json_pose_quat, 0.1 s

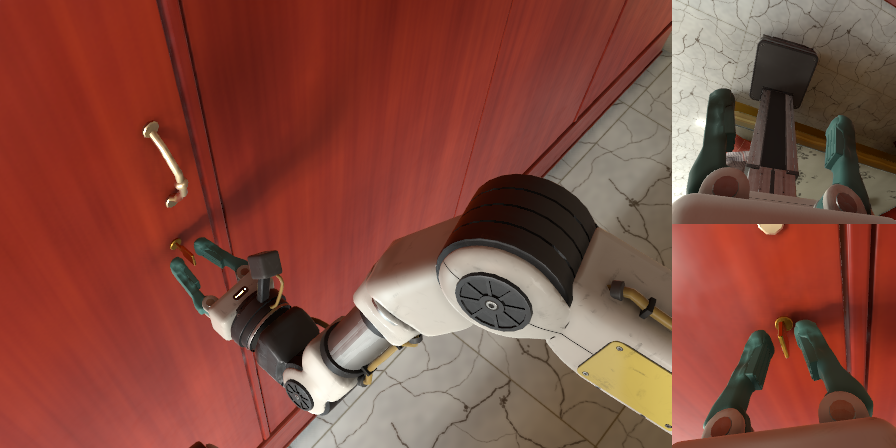R 640 -139 1090, 99 -15 0, -15 -99 0, 18. L 394 87 1194, 0 0 -100, 0 -100 0, 72. Camera 291 114 1816, 29 -44 -85, -83 -56 1
{"right": {"position": [0.640, -0.139, 1.090], "rotation": [0.052, 0.705, -0.052, 0.706], "gripper": 0.018}, "left": {"position": [0.394, 0.087, 1.194], "rotation": [0.000, -1.000, 0.000, 0.001], "gripper": 0.072}}

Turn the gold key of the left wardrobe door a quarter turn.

{"right": {"position": [0.646, -0.140, 1.091], "rotation": [0.051, 0.705, -0.051, 0.705]}, "left": {"position": [0.393, 0.087, 1.194]}}
